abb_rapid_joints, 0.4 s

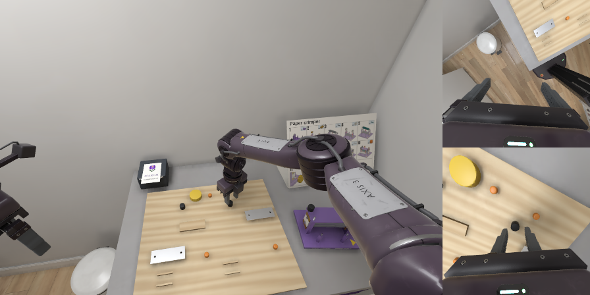R joints 79 22 -109 48 -66 7 99, 603 -228 55, 0 0 -100, 34 -94 0, 36. L joints 145 46 -139 111 -73 31 98, 453 272 351, 0 0 -100, -71 -70 1, 110. Torso joints 877. Base. Camera 138 -27 738, 73 -25 -64, -32 -95 0
T_ROB_R: MoveAbsJ [78.6,21.7,-108.6,47.7,-65.6,6.7,99.1], vmax, fine, tool0;
T_ROB_R: g_MoveTo 35.8;
T_ROB_L: MoveAbsJ [145.0,46.4,-139.1,111.1,-73.3,30.8,97.8], vmax, fine, tool0;
T_ROB_L: g_MoveTo 110.0;
Set_torso [876.8];
Set_base [0.0,0.0,0.0];

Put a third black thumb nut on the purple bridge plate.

T_ROB_R: MoveAbsJ [75.9,18.8,-109.3,42.4,-63.5,7.6,97.6], vmax, fine, tool0;
Set_base [0.1,0.2,0.0];
